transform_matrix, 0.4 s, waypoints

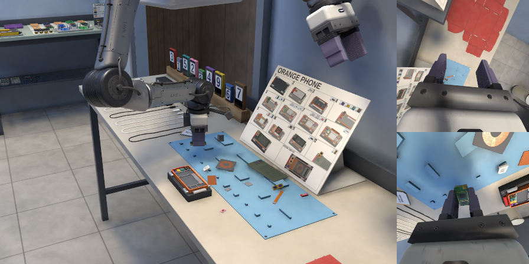R 124 -85 65, 0 0 -100, 80 -60 0, 23. L 624 -116 442, 56 0 -83, -1 -100 -1, 63. Base. Camera 1060 -900 645, -69 60 -41, 66 75 0
right matrix: 0.597 0.803 -0.001 0.124 0.803 -0.597 -0.002 -0.085 -0.002 0.000 -1.000 0.065; gripper: 0.023
left matrix: 0.826 -0.013 0.563 0.624 -0.014 -1.000 -0.002 -0.116 0.563 -0.006 -0.826 0.442; gripper: 0.063
base: 0.000 0.000 0.000

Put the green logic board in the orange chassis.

right matrix: 0.340 0.940 0.000 0.189 0.940 -0.340 -0.001 -0.183 -0.001 0.000 -1.000 0.063; gripper: 0.020
left matrix: 0.827 -0.012 0.562 0.624 -0.014 -1.000 -0.001 -0.116 0.562 -0.007 -0.827 0.442
